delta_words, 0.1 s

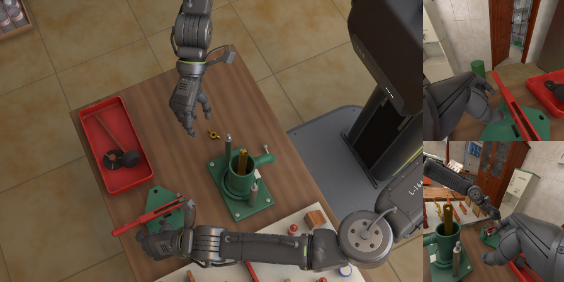R -49 948 442, 28 90 -32, -52 -14 -84, 28, tips 13 12 104, 12 67 105, 5 37 62, -8 34 56, -18 33 50. L -165 1079 242, -27 79 55, 90 0 44, 24, tips 13 -14 105, 13 -65 105, 5 -37 62, -8 -34 55, -18 -32 50. Base. Camera 1148, -2 92 39, 100 3 0

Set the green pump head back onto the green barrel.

R left 22 down 26 near 3 tipnear 2 cw 10 tipright 5 close 1t500500500i500500500m500500499r500500500l500500500 L left 4 down 5 away 2 ccw 1 open 1t500500500i500500500m500500500r501500500l500500500 B500500500
